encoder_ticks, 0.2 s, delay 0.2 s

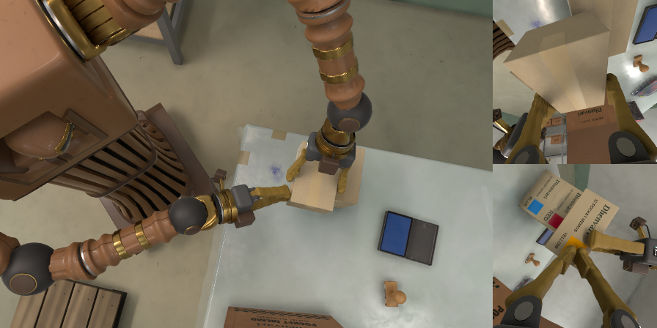R joints 60 -13 97 69 -145 -23 98, 446 338 217, 31 89 -34, -14 39 91, 0. L joints 147 37 -15 103 10 -28 -92, 461 412 229, 29 -31 -90, 73 68 0, 94. Torso joints 444. Camera 472 224 985, -16 11 -98, 55 83 0
2728,1899,3153,2838,393,1785,3167,0,3718,2474,1881,3221,2166,1725,1005,94,444

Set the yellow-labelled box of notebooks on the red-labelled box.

2762,1867,3133,2747,460,1843,3137,1,3689,2468,1896,3169,2175,1702,1027,85,444
